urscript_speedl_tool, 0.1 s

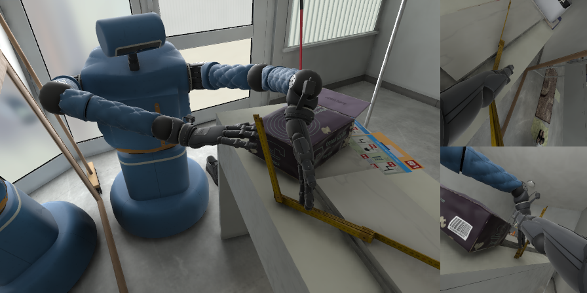R 43 454 620, 71 68 -17, 60 -71 -37, 28, tips 59 103 74, 33 143 96, 6 152 101, -22 142 100. L 106 398 467, -78 44 -45, -62 -66 43, 27, tips 58 -103 74, 33 -140 100, 6 -153 101, -22 -144 97. Camera 1264, -1 57 82, 100 2 0

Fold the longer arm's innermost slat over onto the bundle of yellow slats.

speedl(in_tool([0.018, -0.014, 0.040, 0.09, 0.35, 0.51]), a=5) # right
rq_move(180) # right
set_thumb([0.000, 0.000, 0.000]) # right
set_index([0.000, 0.000, 0.000]) # right
set_middle([0.000, 0.000, 0.000]) # right
set_ring([0.000, 0.000, 0.000]) # right
speedl(in_tool([0.000, 0.000, 0.000, 0.00, 0.00, 0.00]), a=5) # left
rq_move(185) # left
set_thumb([0.000, 0.000, 0.000]) # left
set_index([0.000, 0.000, 0.000]) # left
set_middle([0.000, 0.000, 0.000]) # left
set_ring([0.000, 0.000, 0.000]) # left
